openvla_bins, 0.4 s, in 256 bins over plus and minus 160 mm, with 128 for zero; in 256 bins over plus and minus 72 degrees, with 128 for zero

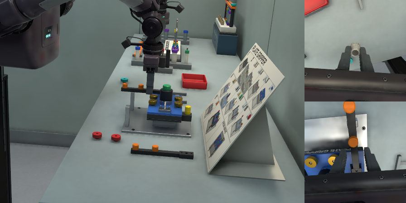R -8 -42 1510, -6 95 32, 6 -32 95, 36. L 13 -220 1749, -7 95 31, -48 25 -84, 17. Base. Camera 525, 6 -95 -32

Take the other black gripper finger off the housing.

128 128 128 128 128 128 0 128 128 128 128 128 128 0 128 128 128
